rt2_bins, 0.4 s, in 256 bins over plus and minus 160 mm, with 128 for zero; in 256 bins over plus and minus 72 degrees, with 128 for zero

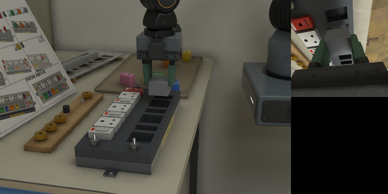R 411 228 101, -1 0 -100, -99 12 1, 44. Base. Camera 345 1098 381, 11 -93 -35, -99 -11 -1

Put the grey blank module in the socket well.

0 128 131 119 128 128 128 163 128 128 128
